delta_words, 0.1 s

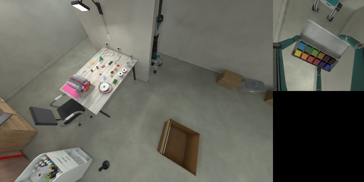R -93 1317 2236, 0 100 0, -54 0 -84, 147, tips 0 -75 201, 70 42 200, -71 43 200. Base. Camera 2297, -5 89 45, 100 5 0

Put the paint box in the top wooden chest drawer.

R right 0 tipaway 0 close 15t498507501i473492503m530490504 B564500504
